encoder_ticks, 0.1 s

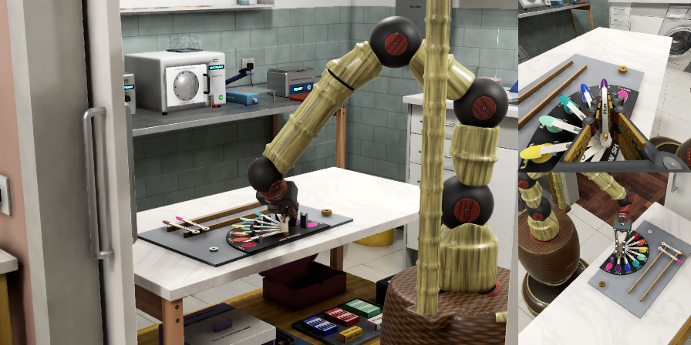R joints -43 -6 50 98 118 -68 139, 491 119 61, 48 -68 -56, -82 -58 1, 12. Torso joints 32. Camera -992 1401 648, 76 -61 -24, -63 -78 -1
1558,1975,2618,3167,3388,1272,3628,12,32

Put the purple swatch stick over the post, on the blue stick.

1558,1976,2618,3167,3388,1272,3628,25,32
